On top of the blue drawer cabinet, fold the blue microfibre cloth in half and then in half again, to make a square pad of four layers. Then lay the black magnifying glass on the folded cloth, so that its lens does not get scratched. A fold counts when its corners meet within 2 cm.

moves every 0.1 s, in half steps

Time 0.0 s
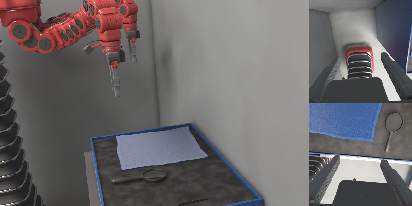C517 R459586577500600500521500402080e434524618 L467586711500600500521500402080e427524739

R497496503500500500497 L497498503
R506504503497502500500
R521516505490502501490e517532517 Le506498500
R545536512480504500500
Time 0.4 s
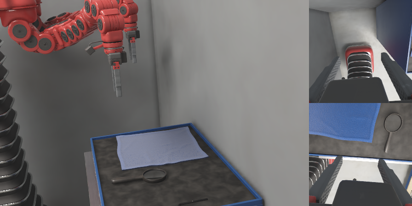C517 R461588577499600497520497402070e435525619 L467586712500600500521500402080e427524739

R569556519472502500493
R587570529468502495500
R596578535466500494492
R597580545469496488500
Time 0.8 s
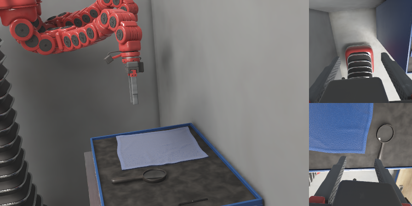C517 R476600581501598480519480404055e441537630 L467586712500600500521500402080e427524739

R594582554473494484492
R580574556482492481500
R559560554489492483500
R543550550495494486500
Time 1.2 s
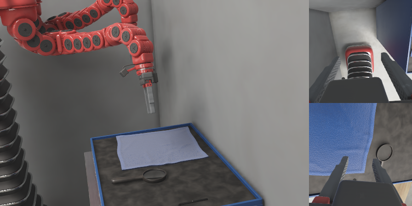C517 R489613590510595470521469407047e443547641 L467586712500600500521500402080e427524739

R535542544497496486495e495546532 Le504500499
R528538543500496489500e489572514
R518536544503496492500e477592494
R511536543504496493500e475586483
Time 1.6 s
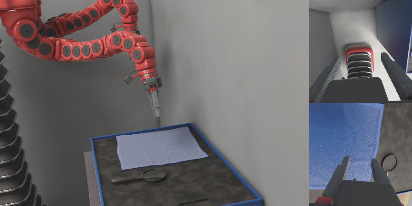C517 R494620597516594471521468408042e441557645 L467586712500600500521500402080e427524739

R504540547509496494500e473572476
R502540545509496494500e476558478
R499544559514498495500e471558470
R495558581518498493500e464568460
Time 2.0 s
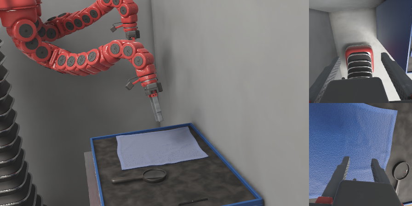C517 R495627605520595476521472406042e436568641 L467586712500600500521500402080e427524739

R485568604526498495500e454576447
R472572620530498496500e454582441
R462566624533500496500e451578447
R456558624533502493500
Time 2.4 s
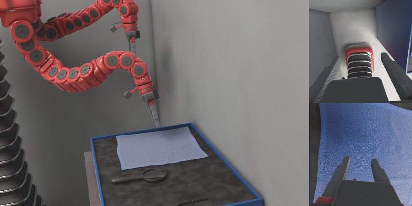C517 R491639625523597491521486403042e428581632 L467586711500600500521500402080e427524739

R455546611531504495500
R459534593527506496500
R472518563521506496500
R484508535
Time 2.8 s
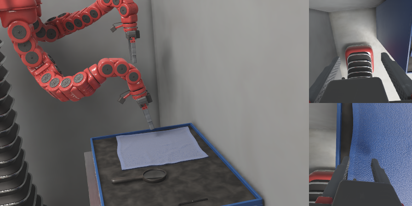C517 R485645640525597503518499402042e420589628 L467586712500600500521500402080e427524739

hold
hold
hold
hold
hold
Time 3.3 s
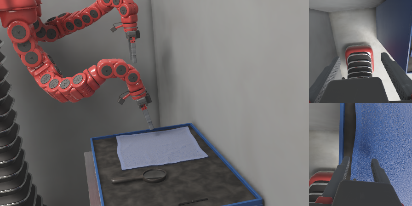C517 R485645640525597505518500402042e419590628 L467586711500600500521500402080e427524739

R497494500
R496492501
hold
hold
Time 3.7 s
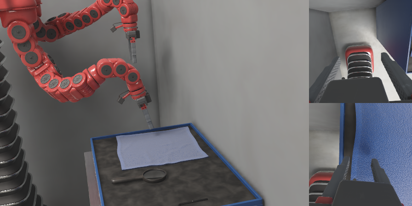C517 R484645640525597505517500402042e419590627 L467586712500600500521500402080e427524739

hold
R499498501
R501508499
R504518493
R507530490
R509536489
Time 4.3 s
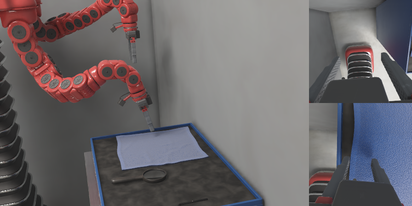C517 R485648639525597505517500402042e420591628 L467586712500600500521500402080e427524739

R507534493
R504528496
R499520499
R497514500
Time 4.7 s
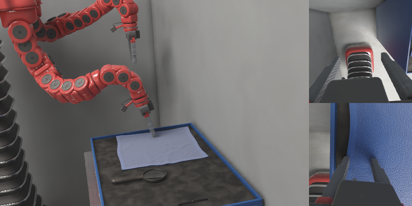C517 R487653638525597505518500402042e420594629 L467586712500600500521500402080e427524739

R497508500
hold
R497504500
hold
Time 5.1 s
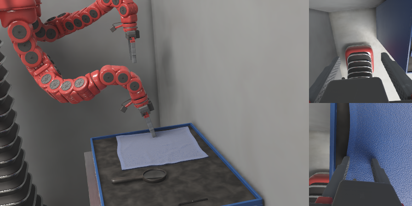C517 R487653638526596505518500402042e420594629 L467586712500600500521500402080e427524739

hold
hold
R497502497
R499502496500500500490
R499502493500500500490
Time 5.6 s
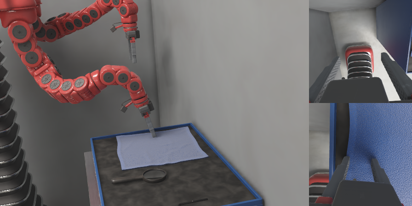C517 R487653638526596505518500402040e420594629 L467586712500600500521500402080e427524739

R499502490500500500490
R499502490500500500490
R499502487499500501490
R499502490499500501492
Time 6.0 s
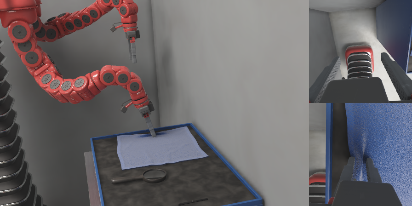C517 R487653636526597505518500402017e420594629 L467586712500600500521500402080e427524739

R500502489500500500490
R500502489500500500493
R500502489500500500494
L497498500
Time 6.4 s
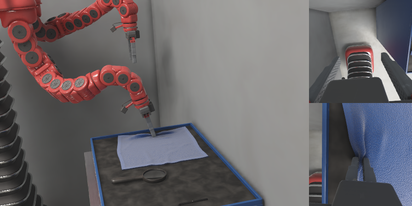C517 R487653634525597505518500402009e420593628 L467586712500600500521500402080e427524739

R500502494
hold
R497502497499500499497
R499502499499500499497
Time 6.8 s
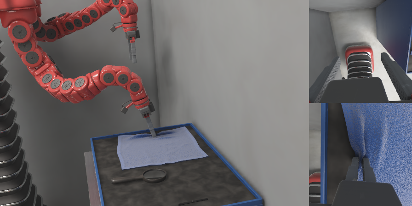C517 R487653634526597505518500402008e421593628 L467586712500600500521500402080e427524739

R497502500500500500497
hold
R497502500
hold
R499490499
